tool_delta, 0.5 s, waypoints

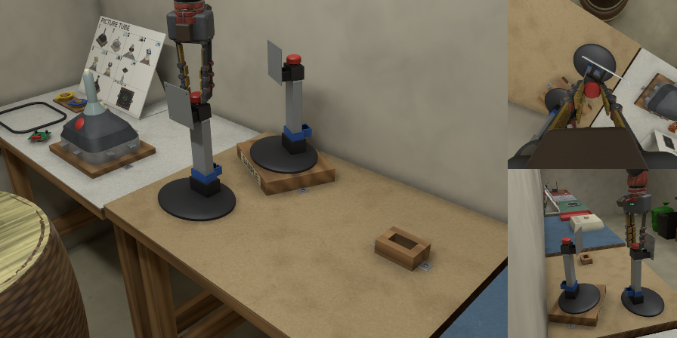R -146 439 1174, 0 100 0, -96 0 28, 34. Camera 717, -2 48 88, 100 3 0

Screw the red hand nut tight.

R501500500500500500515
